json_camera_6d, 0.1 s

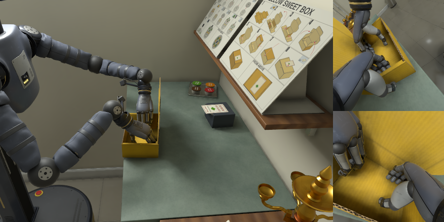R -102 136 1094, -2 77 64, 100 0 3, 51, tips 15 14 124, 21 80 125, 4 80 125, -12 81 121, -28 83 109. L -119 57 1206, -3 85 52, -4 -52 85, 33, tips 15 -25 124, 21 -72 125, 4 -74 125, -12 -73 122, -27 -72 110. Base. Camera 717, 4 -85 -53
{"right": {"position": [-0.102, 0.136, 1.094], "rotation": [-0.021, -0.642, 0.767, 1.000, 0.003, 0.030], "gripper": 0.051, "thumb": [0.015, 0.014, 0.124], "index": [0.021, 0.080, 0.125], "middle": [0.004, 0.080, 0.125], "ring": [-0.012, 0.081, 0.121], "little": [-0.028, 0.083, 0.109]}, "left": {"position": [-0.119, 0.057, 1.206], "rotation": [-0.999, -0.008, -0.052, -0.040, -0.523, 0.852], "gripper": 0.033, "thumb": [0.015, -0.025, 0.124], "index": [0.021, -0.072, 0.125], "middle": [0.004, -0.074, 0.125], "ring": [-0.012, -0.073, 0.122], "little": [-0.027, -0.072, 0.110]}, "base": [0.000, 0.000, 0.000]}

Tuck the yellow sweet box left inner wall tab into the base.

{"right": {"position": [-0.103, 0.145, 1.100], "rotation": [-0.017, -0.642, 0.767, 0.999, 0.022, 0.041], "gripper": 0.057, "thumb": [0.016, 0.012, 0.124], "index": [0.021, 0.080, 0.125], "middle": [0.003, 0.087, 0.127], "ring": [-0.012, 0.081, 0.121], "little": [-0.028, 0.083, 0.109]}, "left": {"position": [-0.118, 0.058, 1.211], "rotation": [-0.999, -0.009, -0.052, -0.040, -0.530, 0.847], "gripper": 0.014, "thumb": [0.015, -0.031, 0.123], "index": [0.020, -0.067, 0.124], "middle": [0.004, -0.071, 0.124], "ring": [-0.012, -0.071, 0.121], "little": [-0.027, -0.070, 0.110]}, "base": [0.000, 0.000, 0.000]}
